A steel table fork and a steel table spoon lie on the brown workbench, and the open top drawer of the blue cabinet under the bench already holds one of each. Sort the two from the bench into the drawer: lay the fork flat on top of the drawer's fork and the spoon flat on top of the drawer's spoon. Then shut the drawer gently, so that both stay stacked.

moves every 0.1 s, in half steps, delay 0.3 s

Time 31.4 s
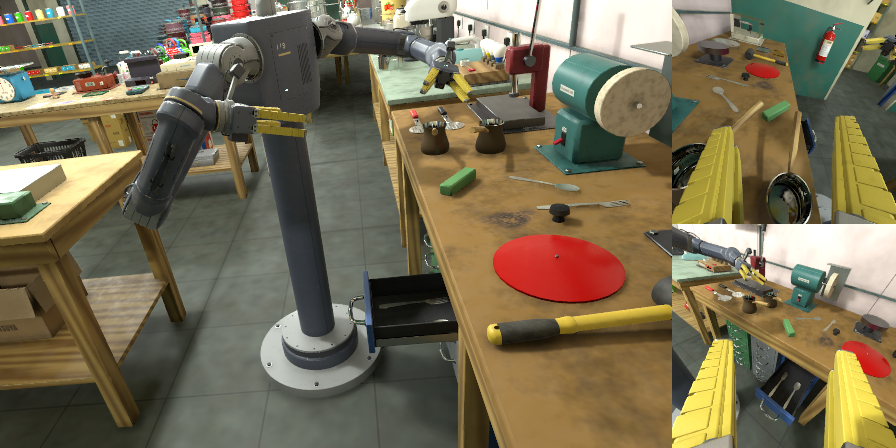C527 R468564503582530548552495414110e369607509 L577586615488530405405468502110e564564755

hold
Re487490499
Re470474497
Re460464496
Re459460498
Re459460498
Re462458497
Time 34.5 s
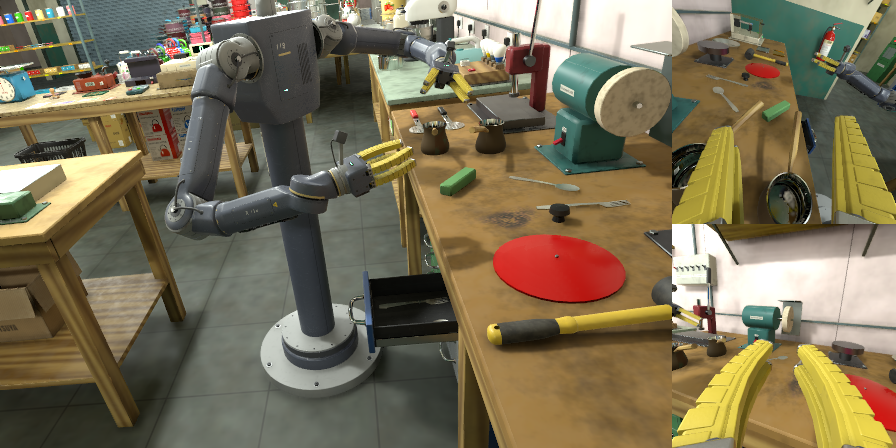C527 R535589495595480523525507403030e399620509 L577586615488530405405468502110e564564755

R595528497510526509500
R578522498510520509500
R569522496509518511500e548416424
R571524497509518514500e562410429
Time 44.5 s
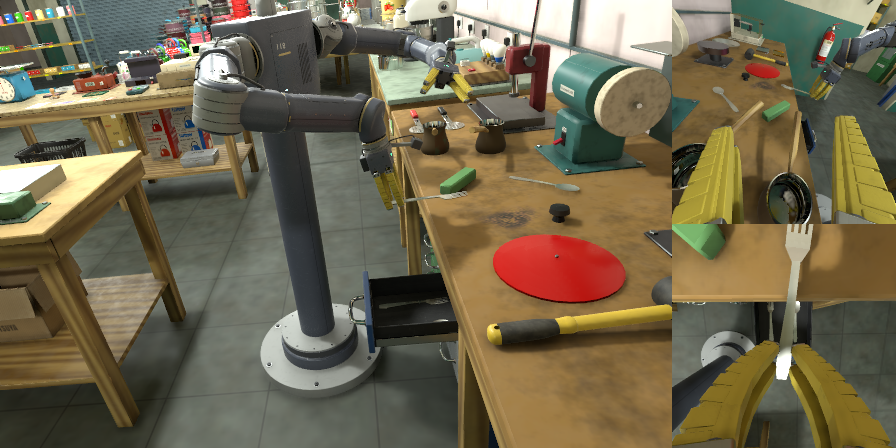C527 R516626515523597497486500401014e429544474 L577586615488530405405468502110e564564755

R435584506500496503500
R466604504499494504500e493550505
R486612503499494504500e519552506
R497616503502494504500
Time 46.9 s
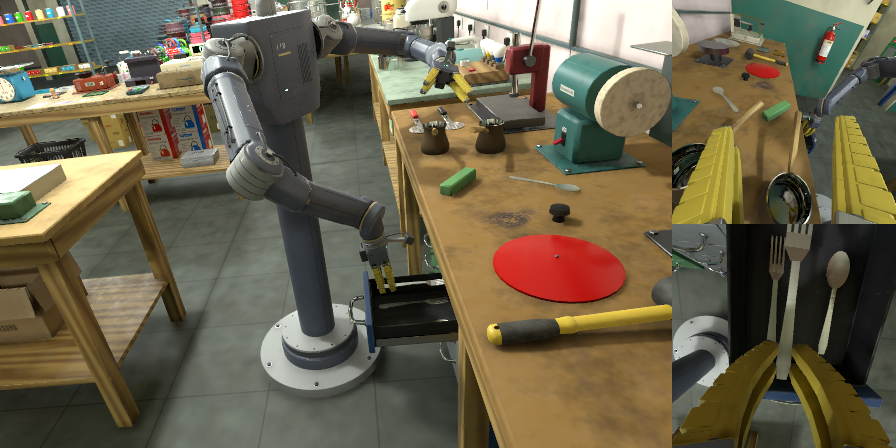C527 R513699523516599500498500400014e446587488 L577586615488530405405468502110e564564755

R502548510501498499500
R500534503
R497522500500500500500
R500516500
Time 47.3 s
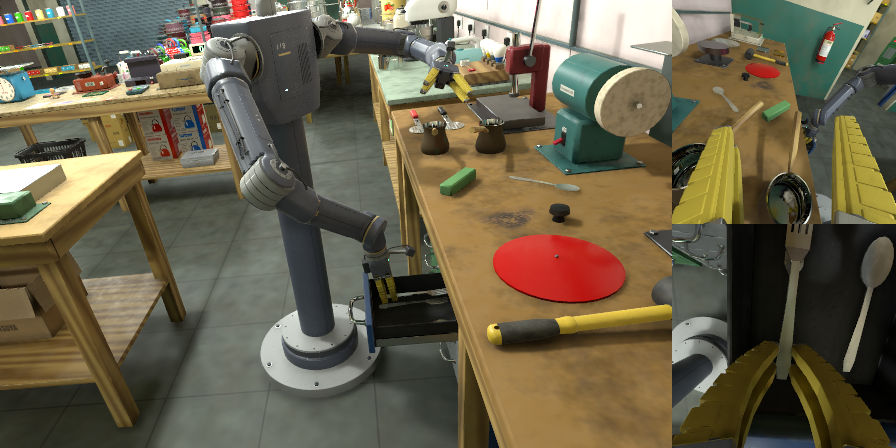C527 R515712528517599500499500400014e449596495 L577586615488530405405468502110e564564755

R501514499
R500508500
hold
hold
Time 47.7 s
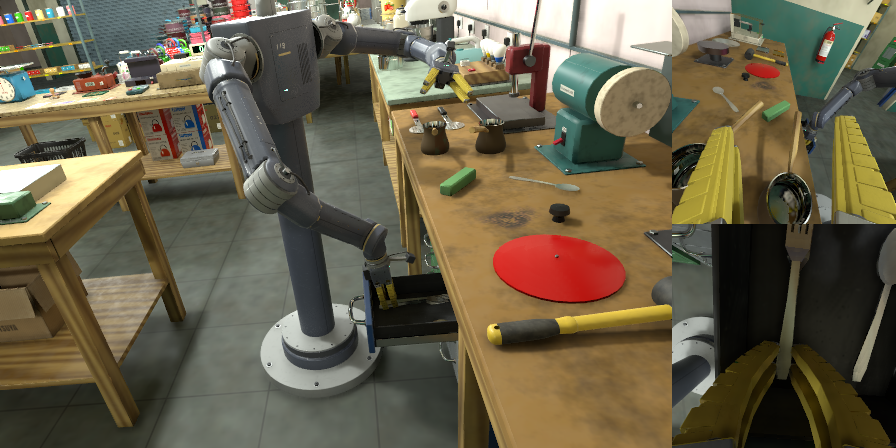C527 R514716528516599500499500400014e450599497 L577586615488530405405468502110e564564755

hold
R500502500
R500504500
hold
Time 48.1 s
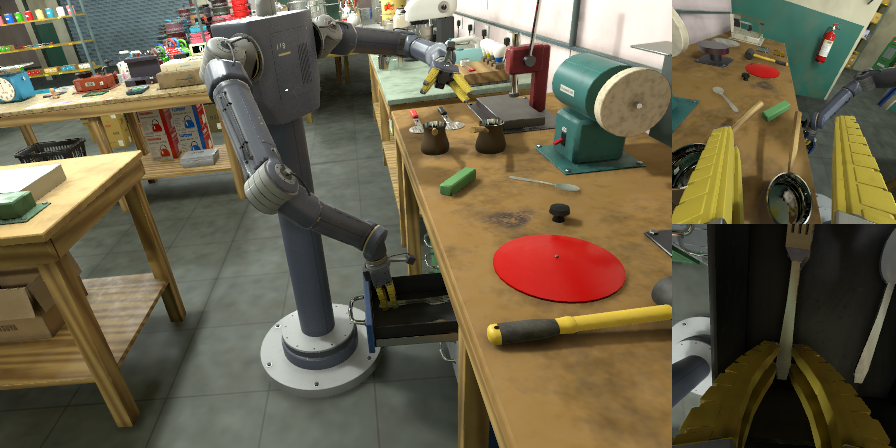C527 R514717528516599500499500400014e450599497 L577586615488530405405468502110e564564755

hold
R500504500500500500517
hold
hold
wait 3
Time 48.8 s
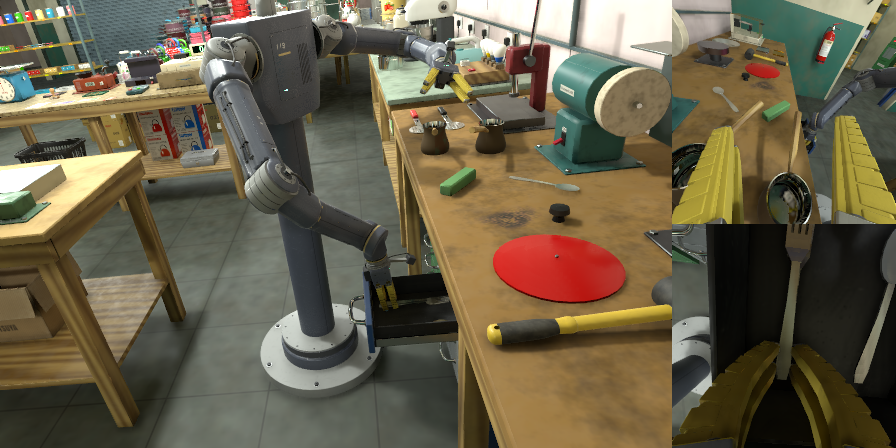C527 R514717528516599500499500400014e450599497 L577586615488530405405468502110e564564755

hold
hold
hold
hold
hold
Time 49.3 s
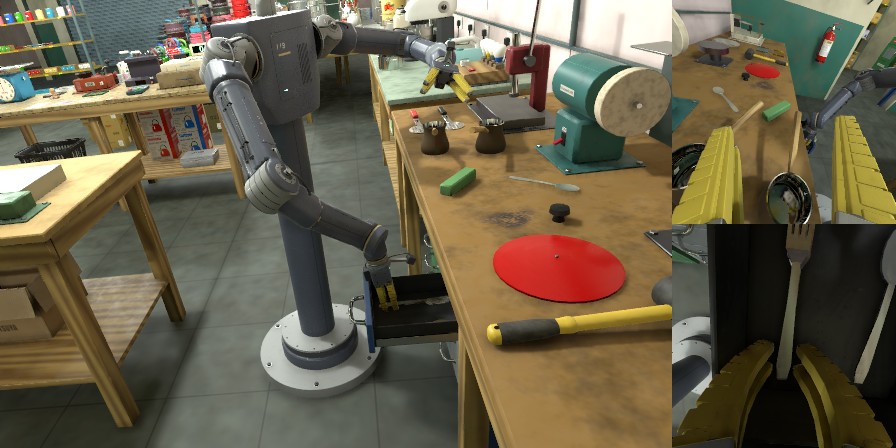C527 R514717528516599500499500400028e450599497 L577586615488530405405468502110e564564755

hold
R500492500
R500476500
R501450499
R501428499
R500406500
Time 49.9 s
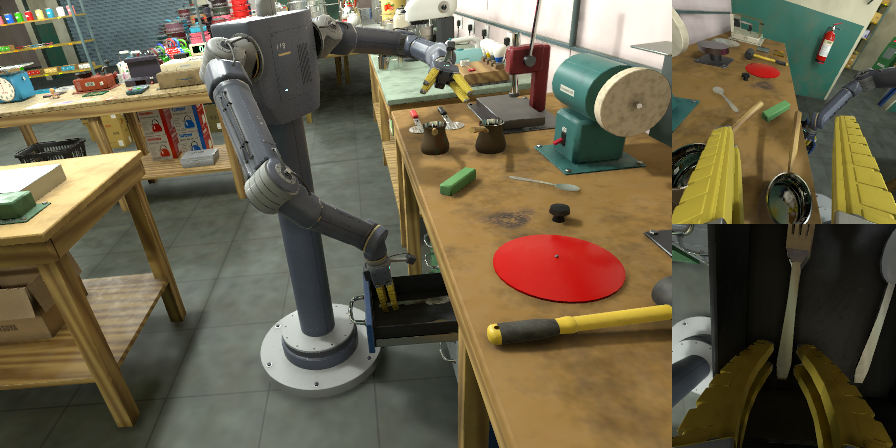C527 R514715528516599500499500400030e450598496 L577586615488530405405468502110e564564755

R503390503500500500500
R507382507499504499500
R512382511496508499500
R515380514494512500500
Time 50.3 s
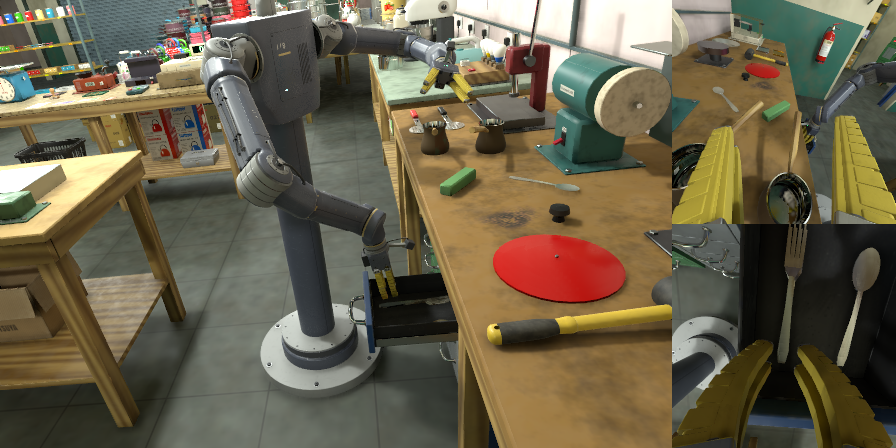C527 R514698528517599500499500400030e447586488 L577586615488530405405468502110e564564755

R516380515494514500500
R516380515494514497500
R518382516494516497500
R523384516493518496500
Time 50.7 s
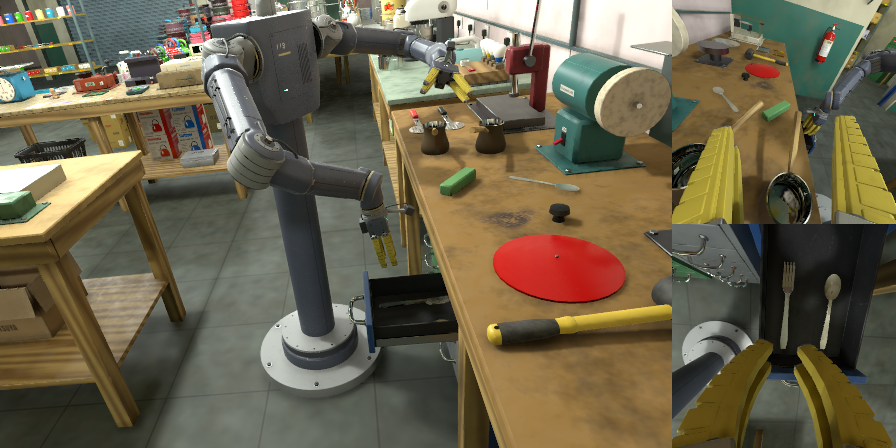C527 R517672530518598495492497400030e448572483 L577586615488530405405468502110e564564755

R535386515490520496500
R550392516488522495500
R566400517490524493500
R581414515490526493500
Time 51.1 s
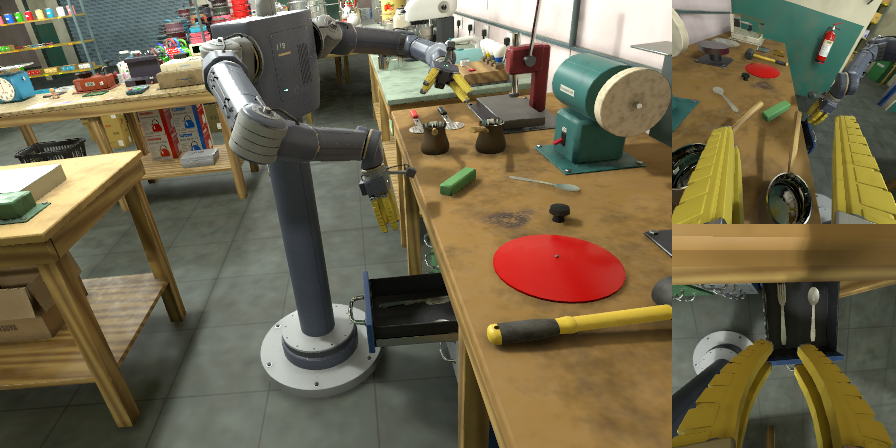C527 R520649533520597489481493402030e452561482 L577586615488530405405468502110e564564755

R595428514490526491500
R608446512488524489500
R614460512490522491500
R618474510491520489500
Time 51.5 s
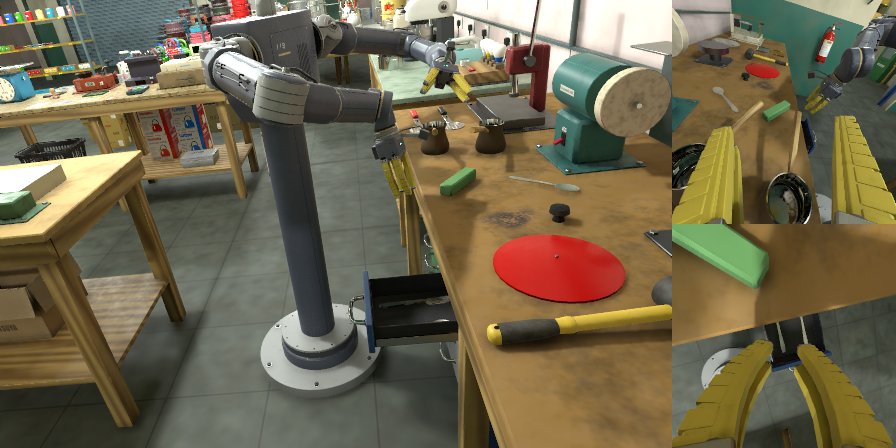C527 R537626537523594476461486409030e473542489 L577586615488530405405468502110e564564755

R619486509491518489500
R619494509491516489500
R621496510491516489500
R621496507492516488500
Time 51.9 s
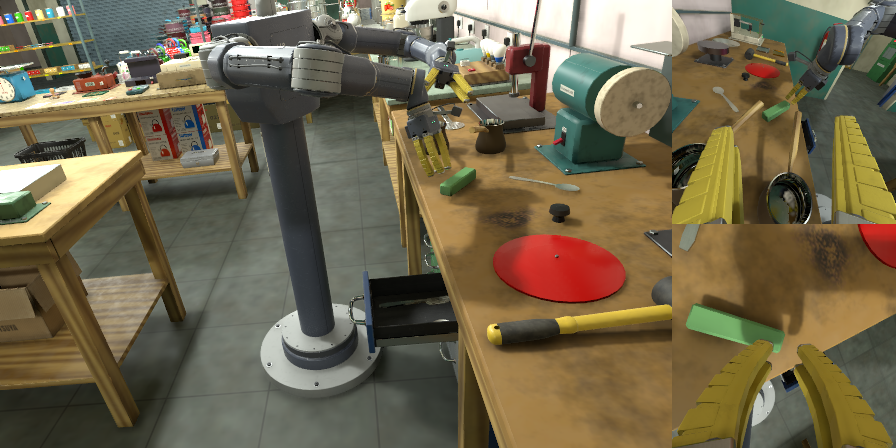C527 R562618539524591465446483418030e492538503 L577586615488530405405468502110e564564755

R621496507494514489500
R621496507494512489500
R619496509494510489500
R607498508493508490500
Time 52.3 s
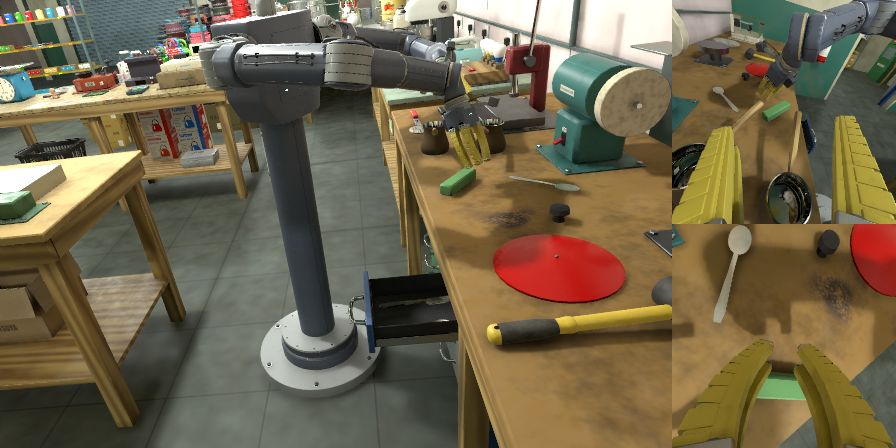C527 R585617541525587458435483426030e504540517 L577586615488530405405468502110e564564755

R592498506494506492500
R575498504495504493500
R555500502497502494500
R533502500
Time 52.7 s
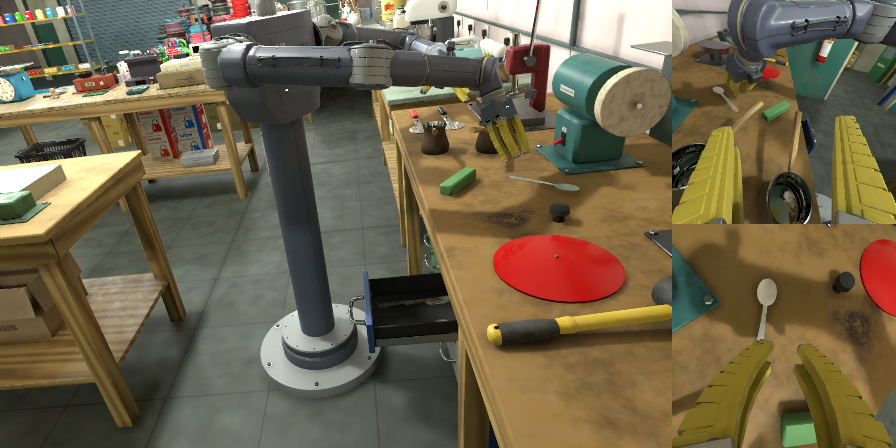C527 R613615543526584452427484433030e519548545 L577586615488530405405468502110e564564755

R514502497
hold
hold
R500502500
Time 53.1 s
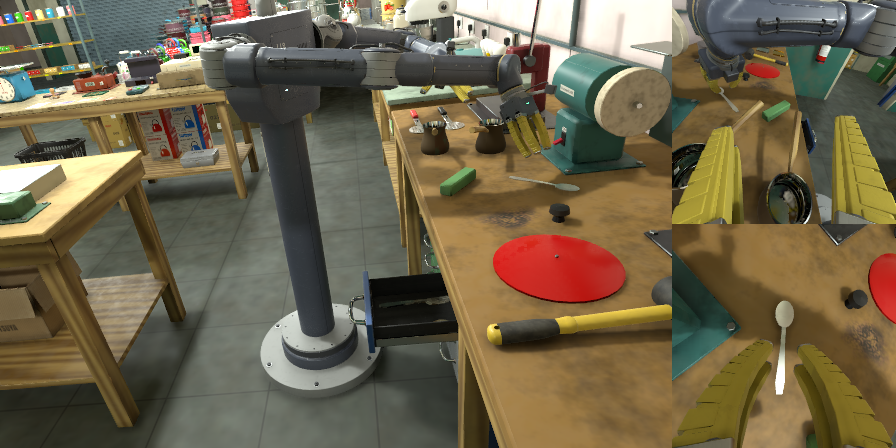C527 R623615544527582450426485435030e523552559 L577586615488530405405468502110e564564755

hold
hold
R494508492
R485520478
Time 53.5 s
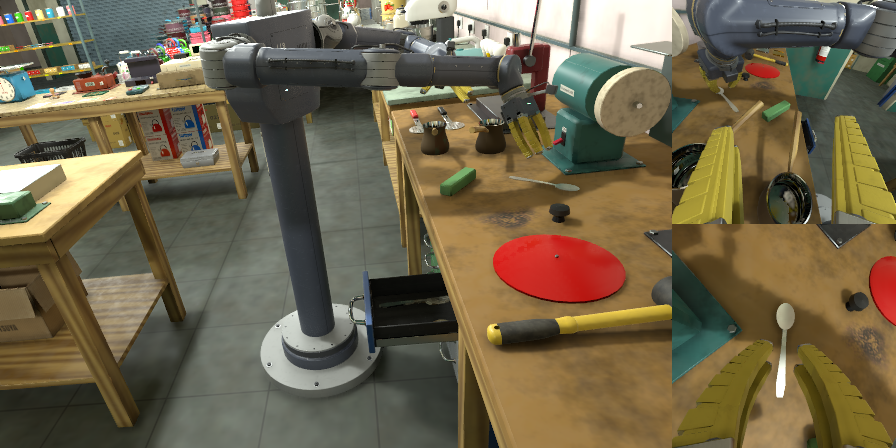C527 R623615544528582450426485434030e523552558 L577586615488530405405468502110e564564755

R479536467
R474550463
R479552473
R489542485
